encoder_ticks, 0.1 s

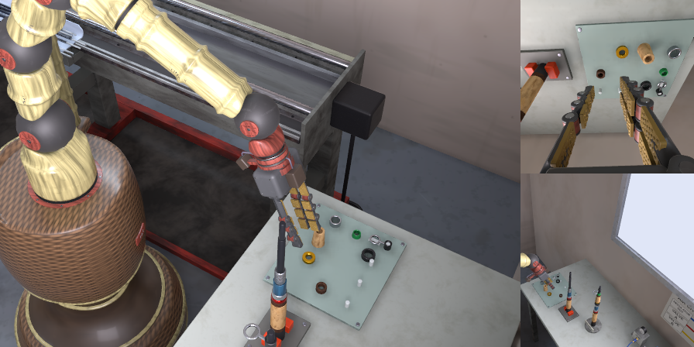R joints 12 2 24 95 -7 35 13, 642 -152 143, 36 -15 -92, 35 94 -2, 40. Torso joints 17. Camera 707 -913 1166, -13 65 -75, 98 20 0
2188,2075,2325,3133,1969,2448,2194,40,17

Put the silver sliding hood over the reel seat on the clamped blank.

2125,2101,2335,3114,1932,2436,2284,40,17
